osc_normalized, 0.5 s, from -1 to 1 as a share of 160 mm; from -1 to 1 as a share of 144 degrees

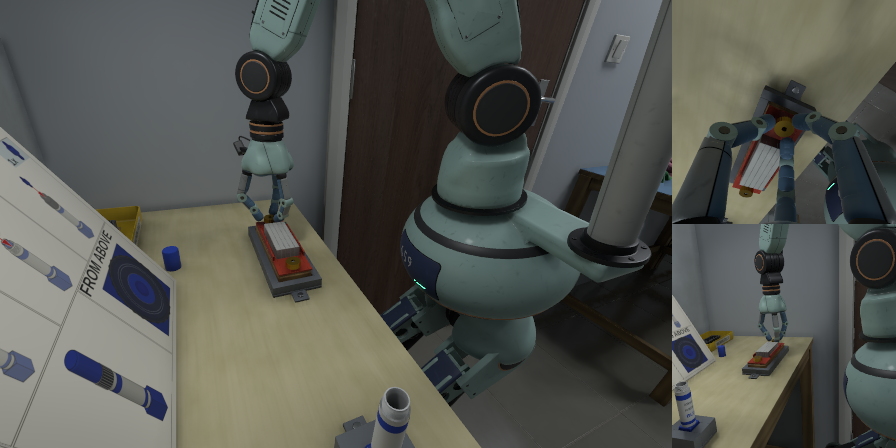R 311 -124 56, -1 1 -100, -100 -5 1, 24, tips 0 -20 147, 18 9 146, -15 13 146. Base. Camera 360 469 337, -27 -85 -45, -96 27 7

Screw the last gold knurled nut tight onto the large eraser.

[-0.002, 0.003, 0.012, 0.001, -0.005, 0.409, 0.64, 0.000, 0.000, 0.000, -0.001, 0.006, 0.000, -0.013, -0.014, 0.007, 0.000, 0.000, 0.000]
